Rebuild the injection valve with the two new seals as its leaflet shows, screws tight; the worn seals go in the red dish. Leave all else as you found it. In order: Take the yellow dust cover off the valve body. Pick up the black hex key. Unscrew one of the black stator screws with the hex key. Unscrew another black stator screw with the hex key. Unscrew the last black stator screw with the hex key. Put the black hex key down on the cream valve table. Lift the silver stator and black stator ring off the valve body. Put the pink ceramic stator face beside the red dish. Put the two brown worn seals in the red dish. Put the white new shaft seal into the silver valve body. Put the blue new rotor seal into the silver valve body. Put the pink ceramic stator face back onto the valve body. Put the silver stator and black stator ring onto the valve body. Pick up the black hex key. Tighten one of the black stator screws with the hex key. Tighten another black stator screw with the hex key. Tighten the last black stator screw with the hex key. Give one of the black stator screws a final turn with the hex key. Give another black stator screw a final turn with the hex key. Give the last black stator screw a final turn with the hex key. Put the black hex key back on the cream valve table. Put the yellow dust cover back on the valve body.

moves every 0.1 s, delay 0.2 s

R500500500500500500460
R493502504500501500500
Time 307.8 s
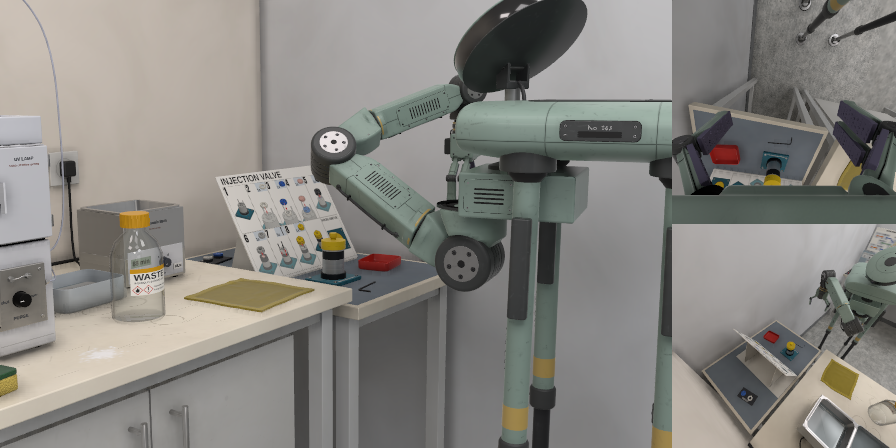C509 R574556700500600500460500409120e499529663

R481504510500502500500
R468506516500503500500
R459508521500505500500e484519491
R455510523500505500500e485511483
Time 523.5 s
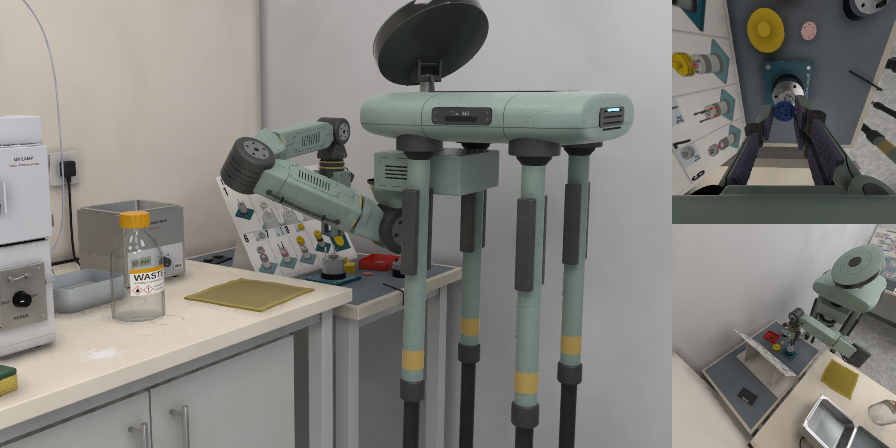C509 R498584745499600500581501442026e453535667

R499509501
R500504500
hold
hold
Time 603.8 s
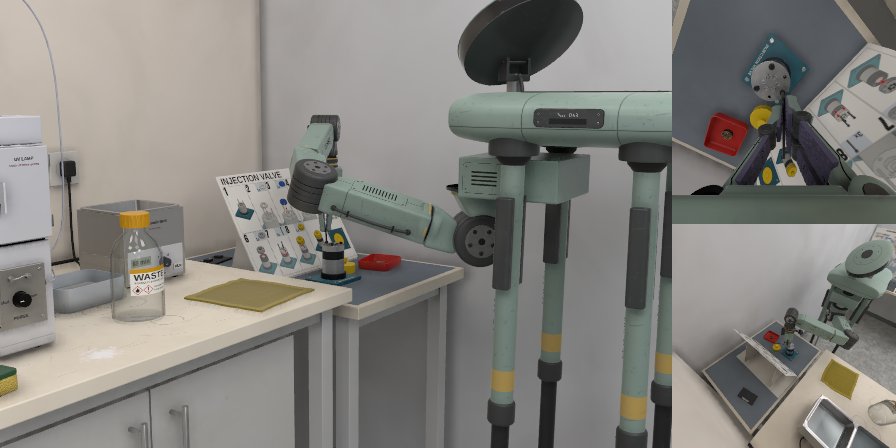C509 R493580752500600500400500498003e488545666

R493500495500444500500
R494499494500441500500
R495499493500443500500
R497500492500443500500e504489489
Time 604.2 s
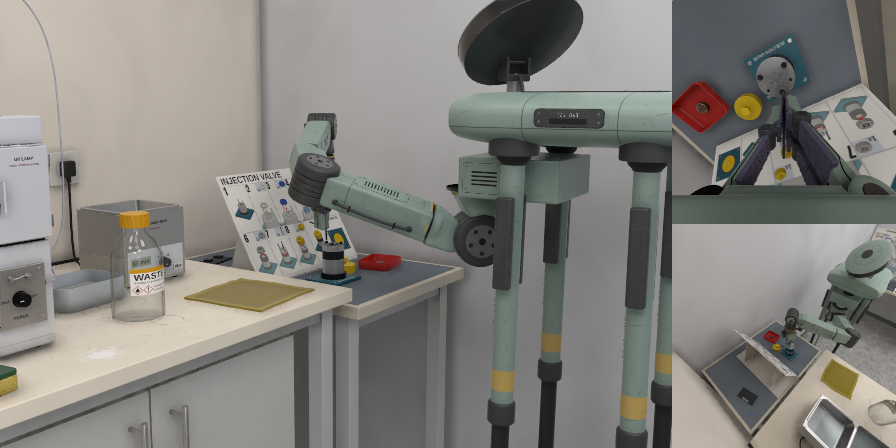C509 R490579750500600500423500436003e489540663

R499501491500442500500e504489488
R501500491500441500500
R503499492500442500500e503494490
R504500492500441500500e503495491
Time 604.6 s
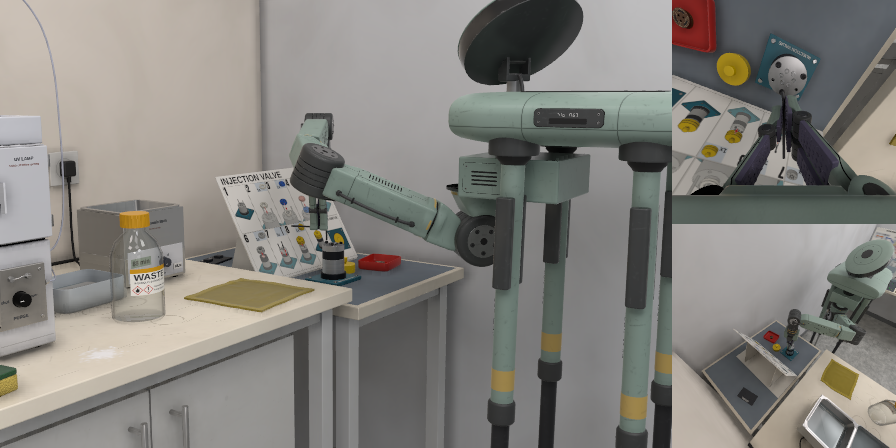C509 R489579747500600500488500401003e491536659

R505501494500442500500e500501494
R507500495500442500500e501498494
R508500497500442500500e500500496
R509499498500442500500e502497498
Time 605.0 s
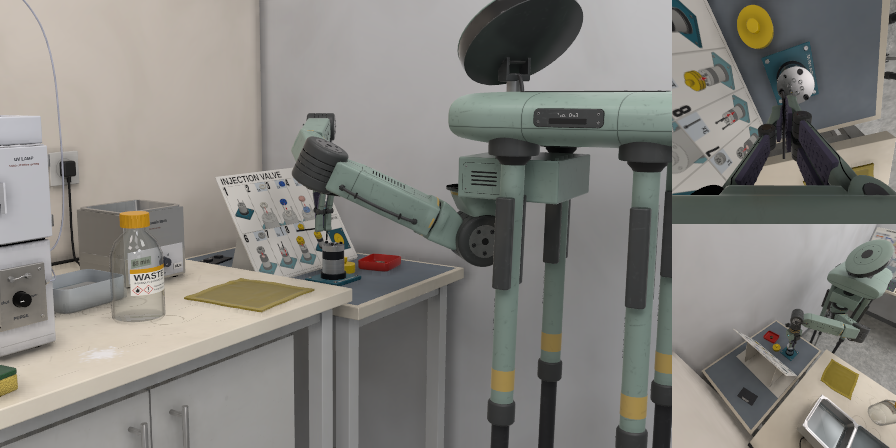C509 R491579744500600500568500426003e492533655

R509500501500442500500e500501501
R508500502500441500500e500500502
R507500504500442500500e499500504
R507500506500441500500e499501506
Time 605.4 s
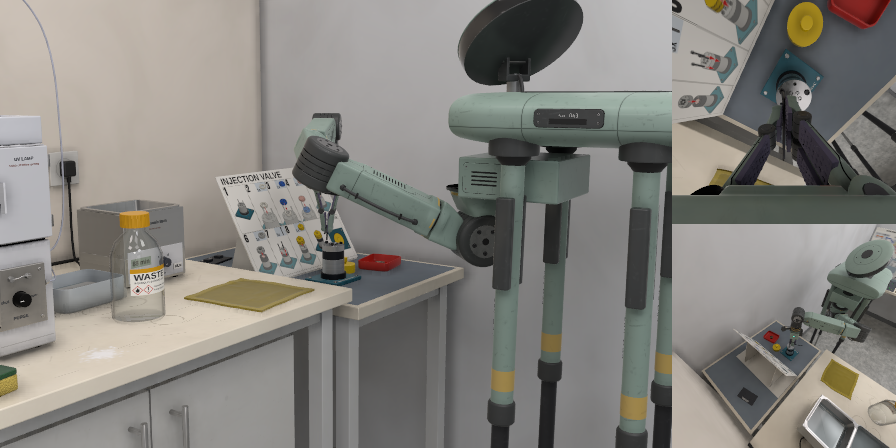C509 R495579743500600500599500514003e492533654

R506500507500441500500e500499507
R504500508500442500500e499503508
R502499508500441500500e500500508
R500500509500441500500e500500508
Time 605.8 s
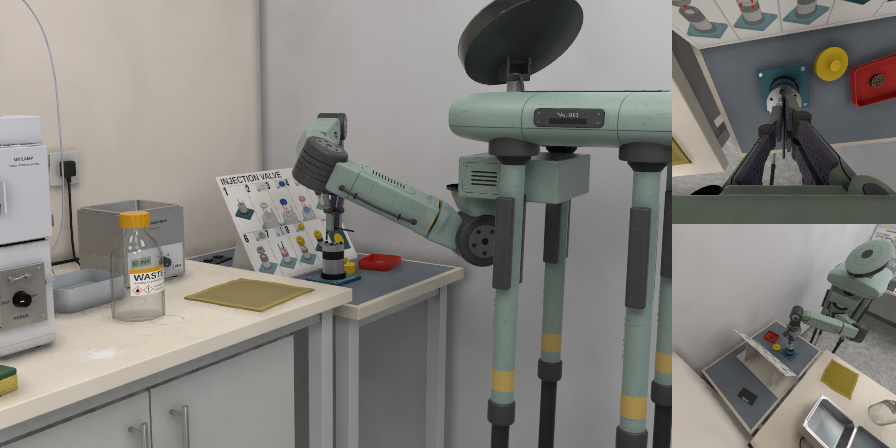C509 R498579745500600500562500578003e492533657

R498500509500440500500e498503508
R497500508501444500500e501498506
R497500505501461500500e503494503
R498500502500477500500e500500502
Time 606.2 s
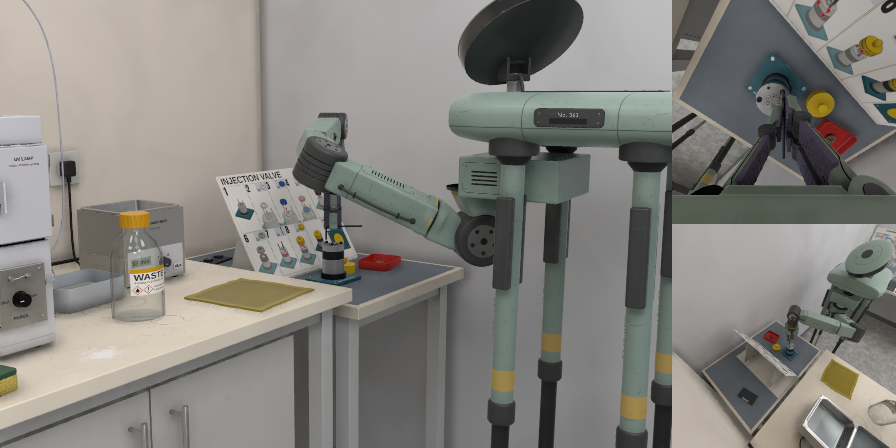C509 R498579749500600500479500598003e492534661

R499500501500490500500
R500500501500497500500
hold
hold
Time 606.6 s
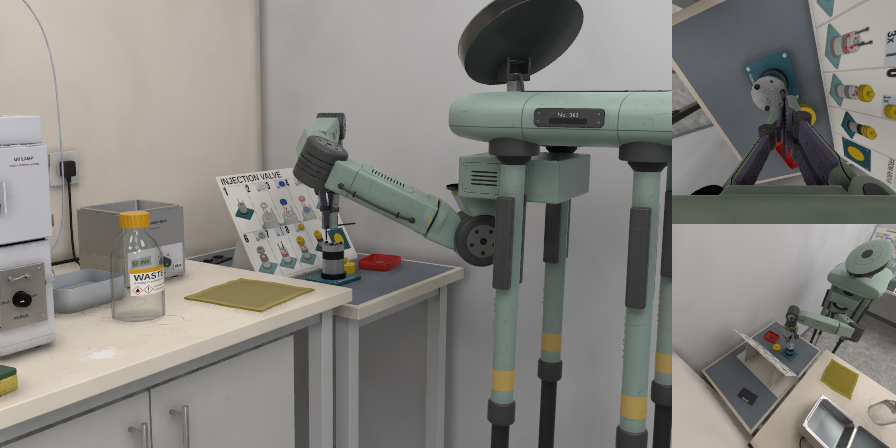C509 R497579751500600500442500582003e492533662

R500501499
R500502499
R500504500
R500505500
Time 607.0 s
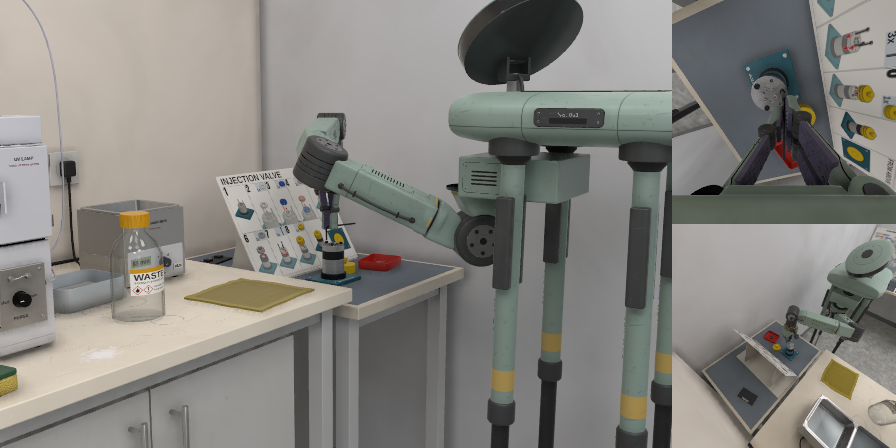C509 R497579751500600500442500581003e492533662

hold
hold
R502500497500522500500
R503500494500545500500
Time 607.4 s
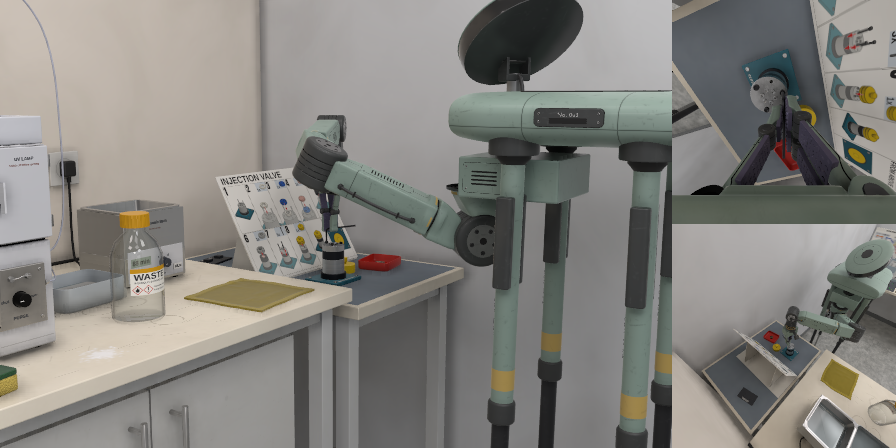C509 R497580751500600500442500581003e492533661

R503500492500554500500e492520498
R501500492500556500500e492521498
R500500492499554500500e493519498
R498500492499554500500e498505494
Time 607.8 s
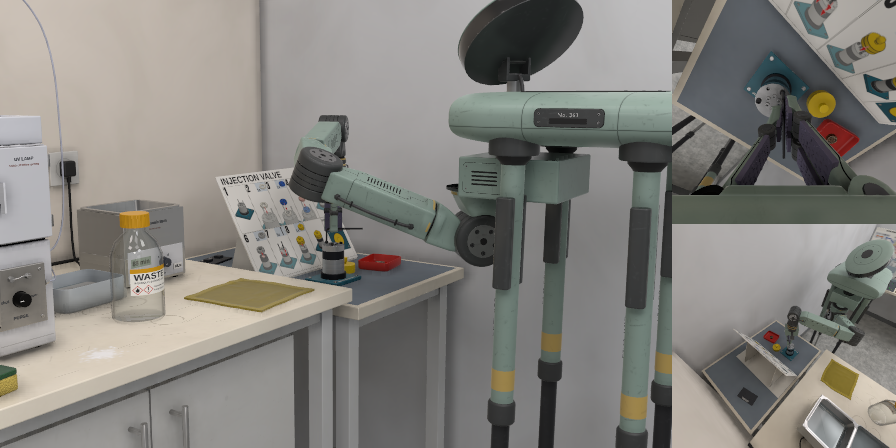C509 R498580748500600501502499600003e489539660

R496500493500555500500e500501493
R495500493500556500500e501498492
R494500495500554500500e500500495
R493500496500555500500e500499496
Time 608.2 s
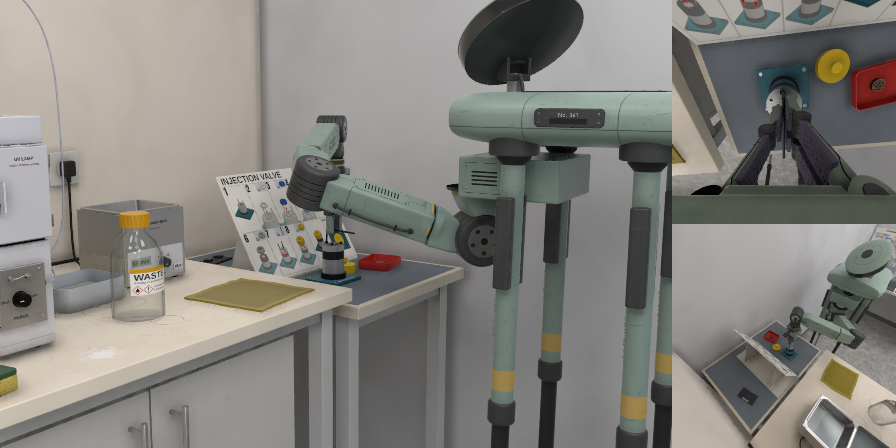C509 R497580745500600500574500567003e488543658

R492500497500556500500e500500498
R492500499500555501500e501497498
R492500501500555501500e501498500
R492500502500556501500e500501503
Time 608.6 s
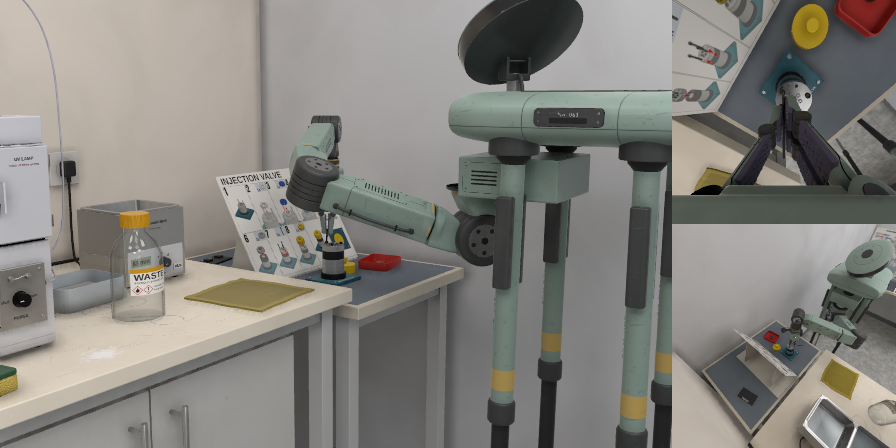C509 R494580743500600500600500492003e488543656

R493500504500555500500e501497504
R494500505499556500500
R496500506500556501500e499501507
R497500507500555500500e500499506
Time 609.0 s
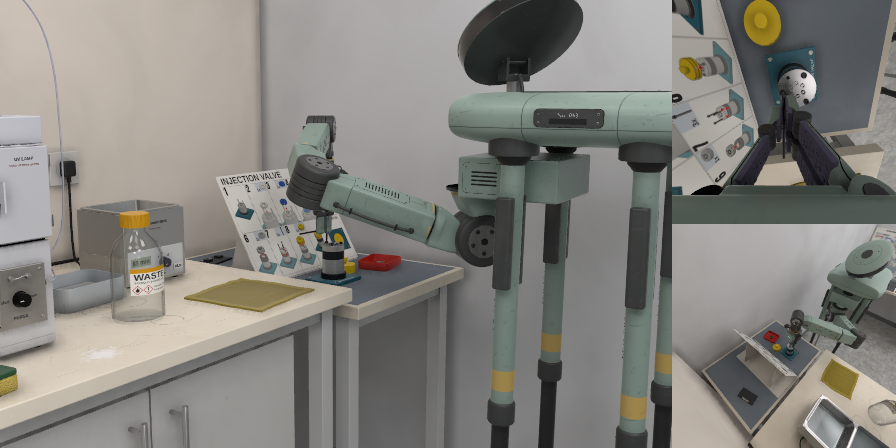C509 R490580745500600500553500415003e488543658

R498500508500554500500e499504508
R500500508500555500500e501499508
R502500508500555500500e501498507
R503500508500556500500e498506509
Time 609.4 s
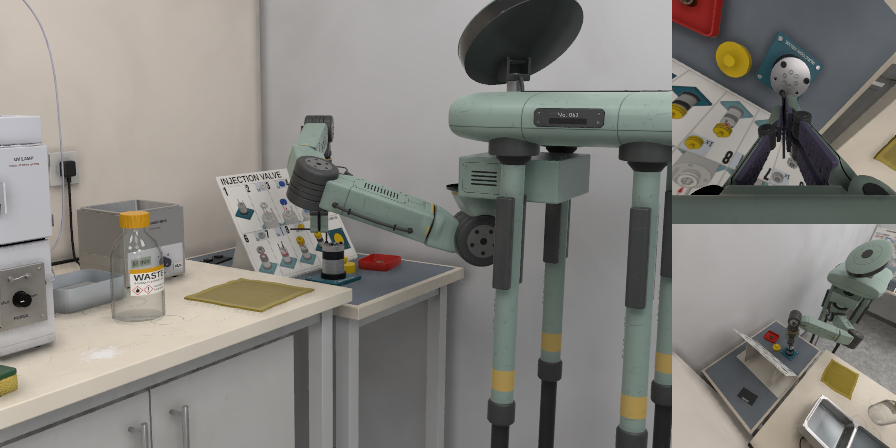C509 R489580748500600500475500403003e488543661

R505500507500555500500e500500506
R506500505500555500500e501497505
R507500504500555500500e499505505
R507500503499551500500
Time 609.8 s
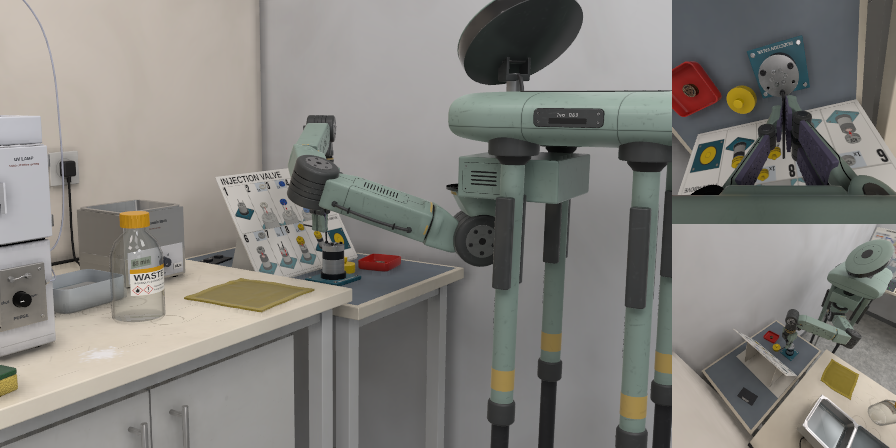C509 R491580751499600500417500444003e488543663

R504498501499530500500
R501495500500505499500
R496495498501476499500
R493498496500454500500
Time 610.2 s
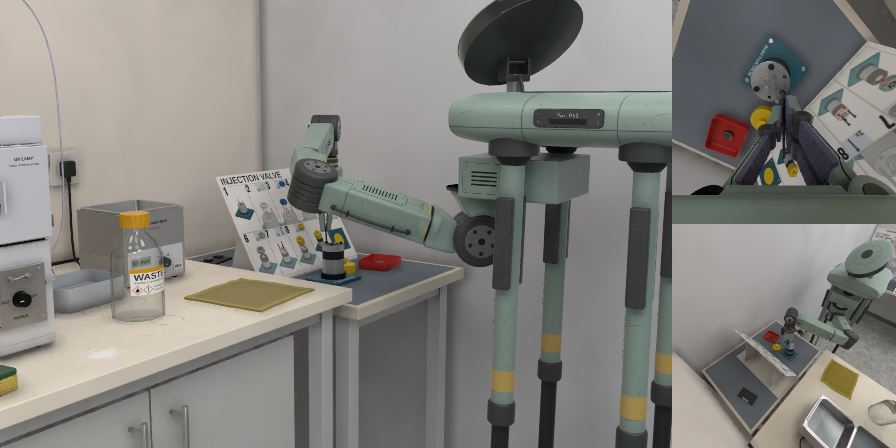C509 R493580752499600500400499498003e488545666

R493500495500444500500
R494500495500443500500
R495500493500443500500
R497500492500443500500e503491490
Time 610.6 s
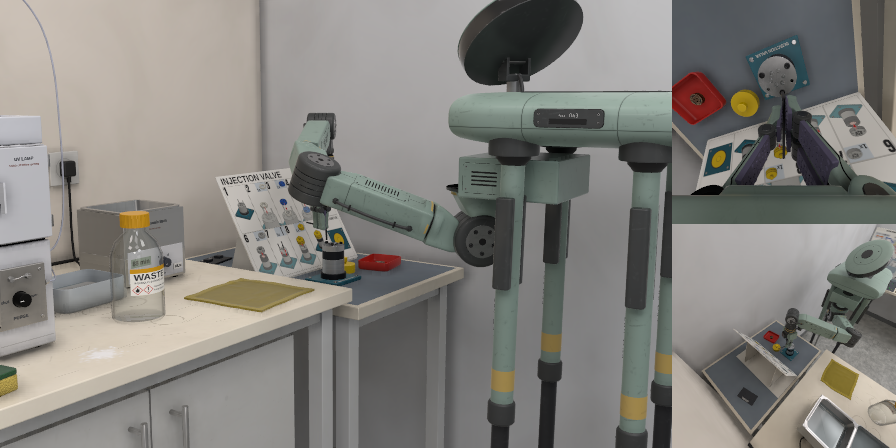C509 R491579750500600500423500436003e489541664

R499500491500441500500e504489488
R501500491500442500500e507484487
R503500491500441500500e504491489
R504500492500441500500e502496491
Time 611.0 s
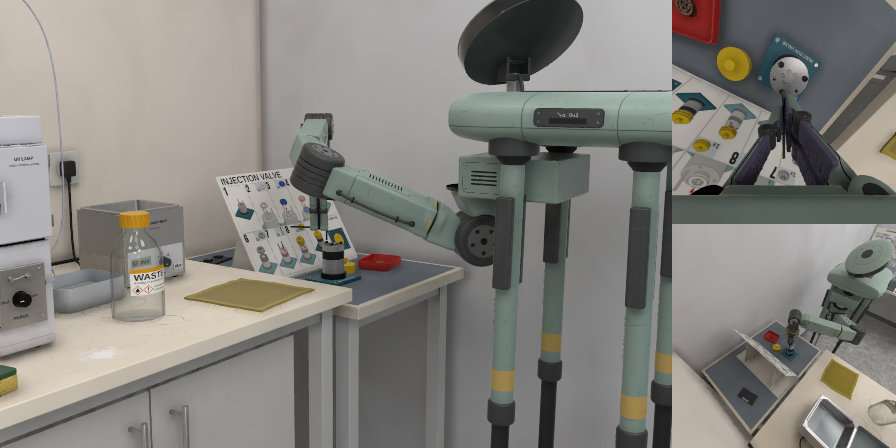C509 R489579747500600500498500400003e490536659

R505500494500442500500e500501494
R507500495500442500500e501499495
R508500497500442500500e499502497
R509499498500442500500e502496498
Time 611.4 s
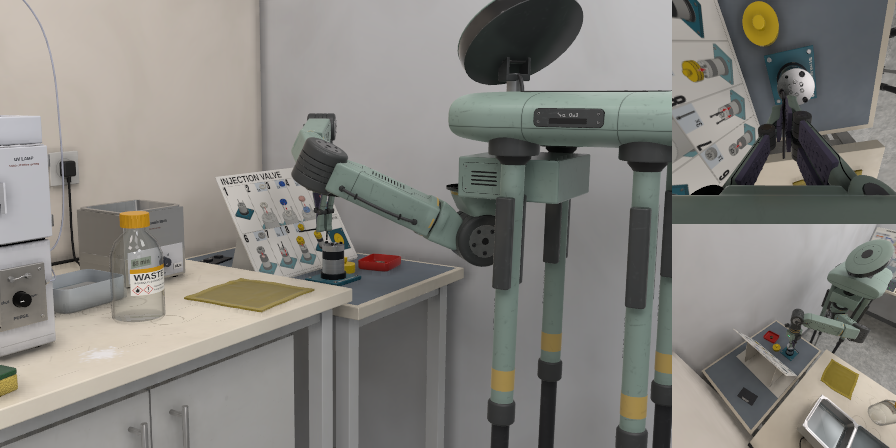C509 R491579744500600500575500434003e492533655

R509500500500442500500e501499500
R508500502500442500500e500500502
R508500504500441499500e499501504
R507500506500441499500e497505507
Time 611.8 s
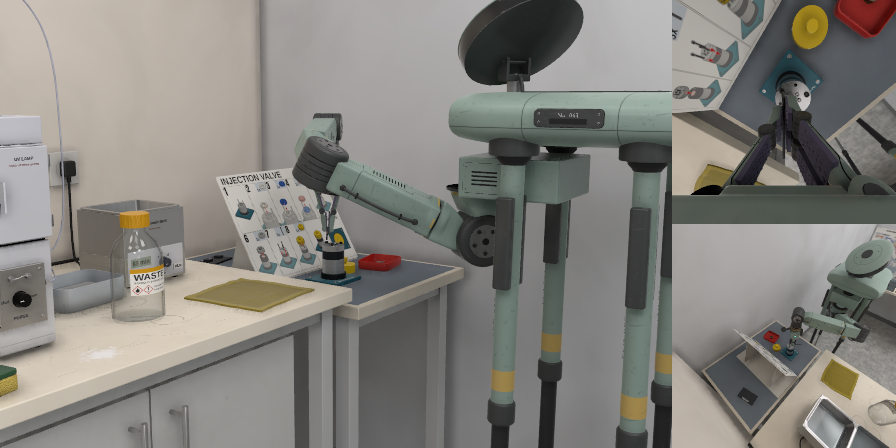C509 R495579743500600500597500525003e492533654

R505500507500442500500e500500507
R504500508500441500500e500500508
R502500509500441500500e501498508
R501500509500442500500e501497508
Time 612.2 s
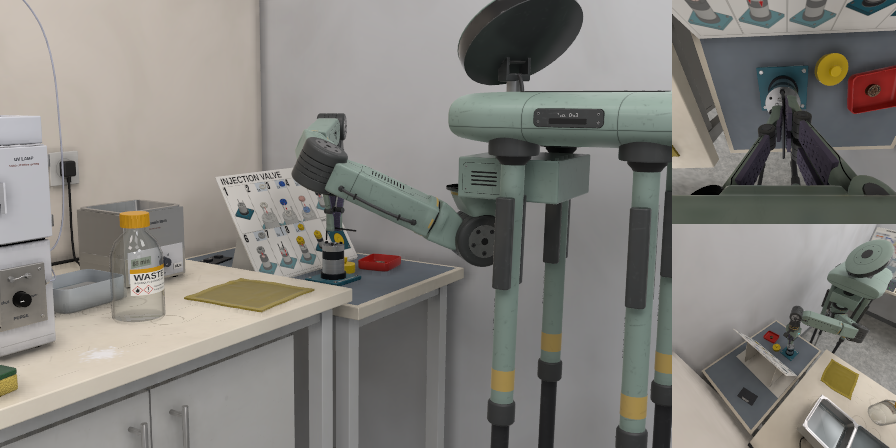C509 R498579746500600500553500585003e492533656

R499500508500442500500e499502509
R497500508500444500500e500499507
R497500506500460500500e502496505
R498499503500477500500e500500503
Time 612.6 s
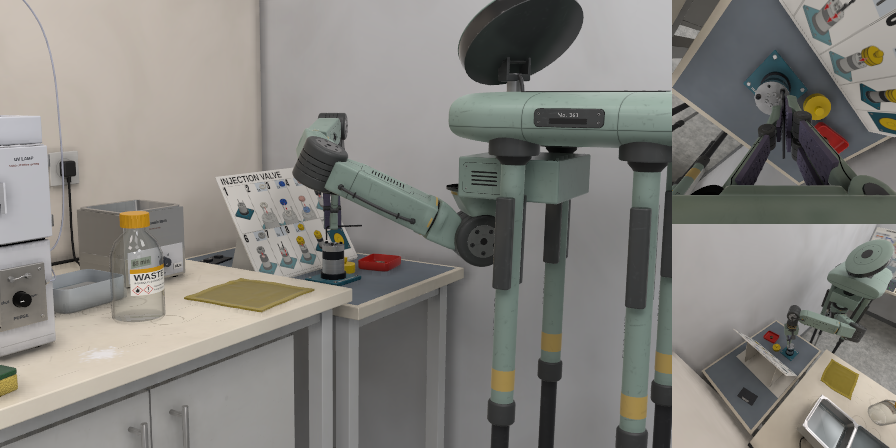C509 R498579750500600500461500592003e492533661

R499500500500490500500
hold
hold
hold
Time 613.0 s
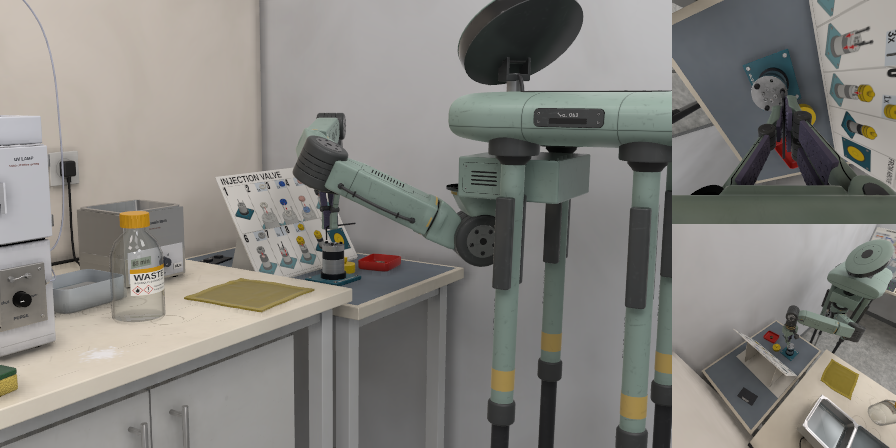C509 R497579751500600500442500582003e492533662

R500501500
R500502500
R500503500
R500504500
R499503500
R500503500500499500500
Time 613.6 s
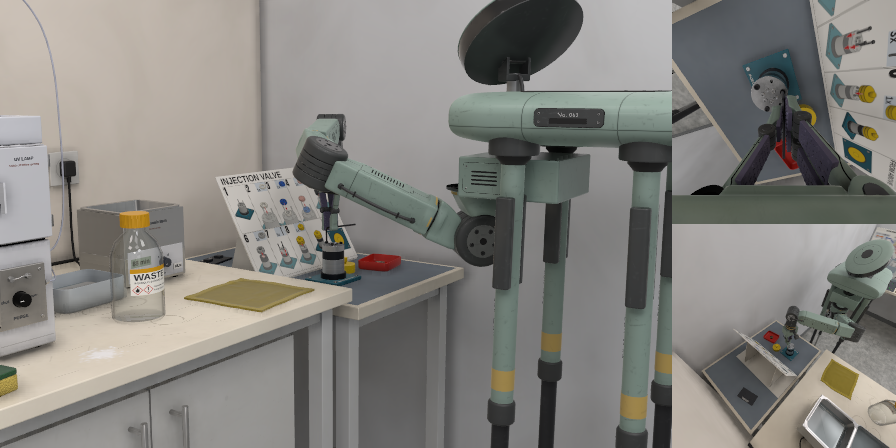C509 R497580751500600500442500582003e492533661

R500501500
hold
R500501500500504500500
R502500497500523500500
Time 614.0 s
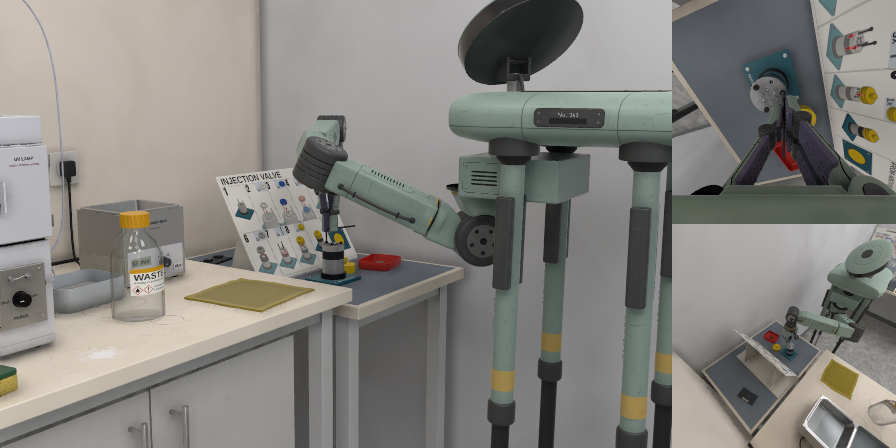C509 R497580751500600500442500581003e492533661

R503500494500544500500e493517498
R502500492500553500500e491522497
R501500492500555500500
R499500492500554500500
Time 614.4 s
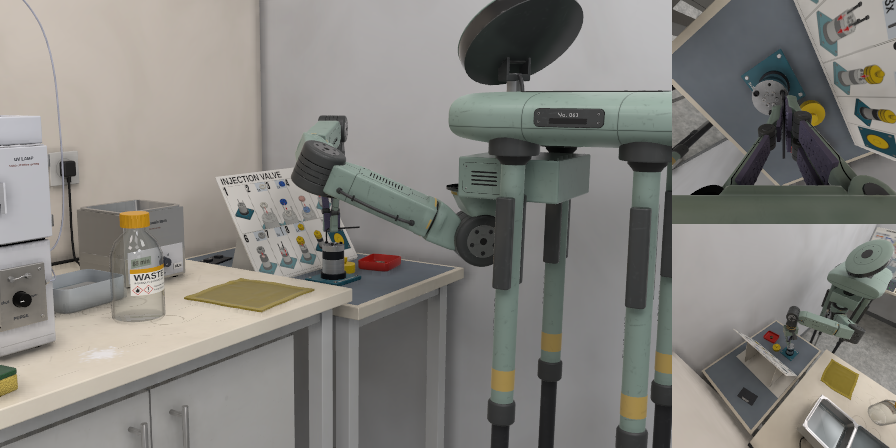C509 R498580749500600500472500596003e490537661

R498500492499555500500e499504494
R496500493499554500500e500500494
R495500493500555500500e501497492
R494500495500555500500e500500494
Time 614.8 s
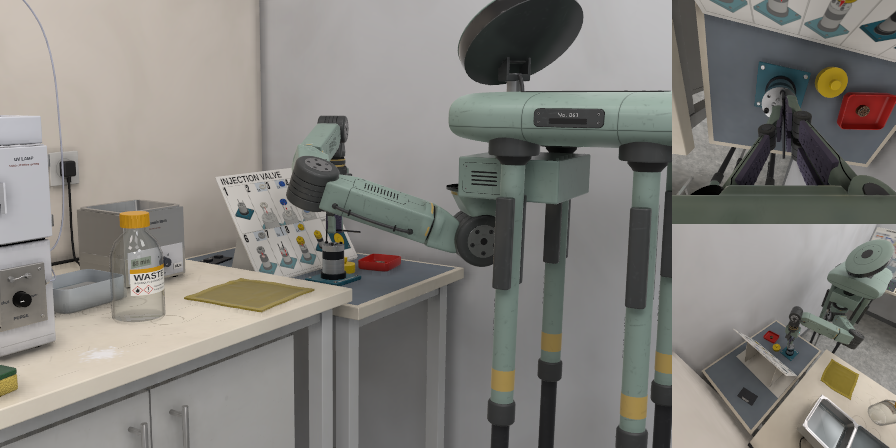C509 R498580746500600500551500586003e488543659

R493500496500555500500e500500496
R493500498500554500500e500500498
R492500499500554501500e499503500
R492500501500555501500e500500501
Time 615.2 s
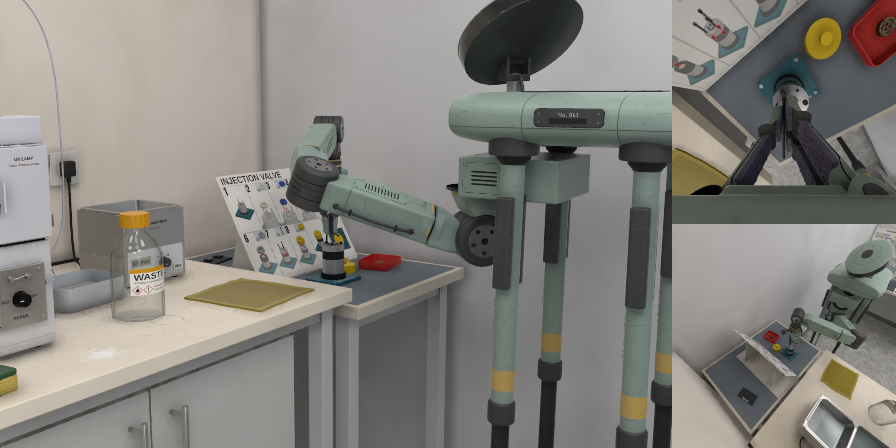C509 R495580743500600500598500521003e488543656

R492500502500556500500e500500503
R493500504500556500500e501497503
R494500505500556501500e500500505
R495500506500555501500e501497506
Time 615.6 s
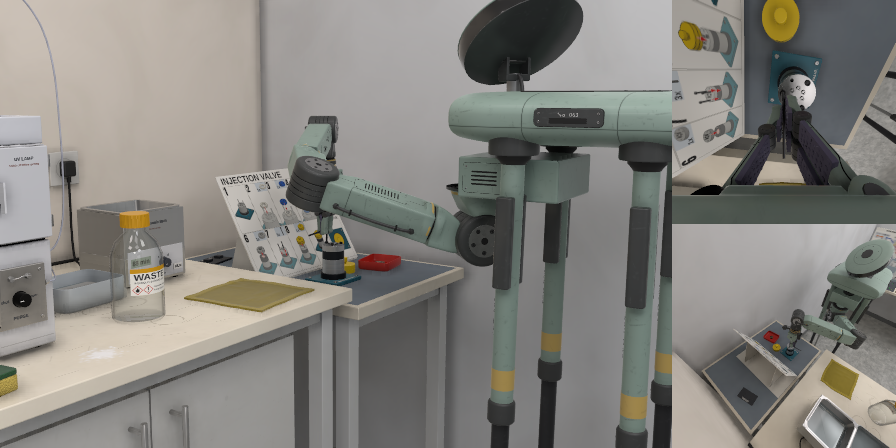C509 R492580744500600500583500444003e488543656

R496500507500556500500e501497506
R498500508500554500500
R500500508500555500500e499502509
R502500508500555500500e501498507
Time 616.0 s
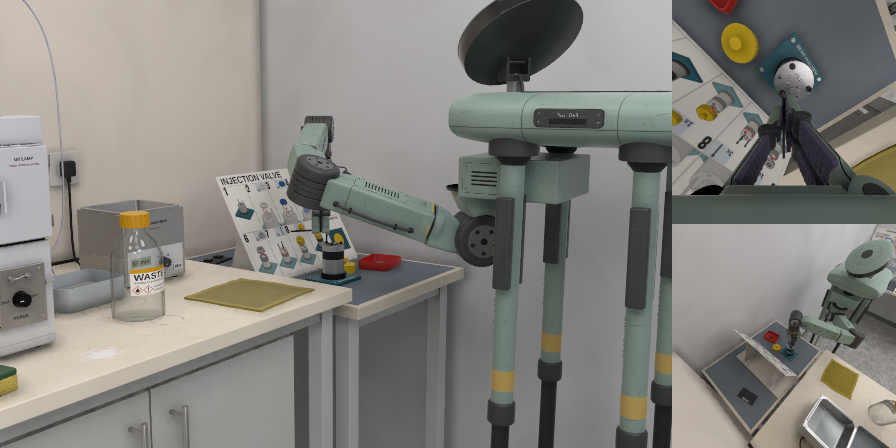C509 R489581746500600500515500401003e488542659

R503500507500555500500e499504508
R505500506500555500500e500501507
R506500506500555500500e501498505
R507500504500556500500e499504505
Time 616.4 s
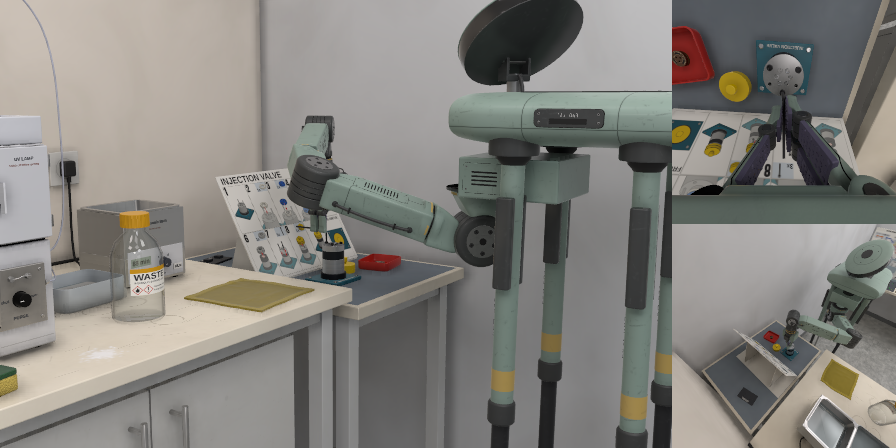C509 R490581750500600500438500422003e488543663

R507500503500551500500e497510505
R504497501500531500500e499504504
R501495500500506500500
R496496498500476500500
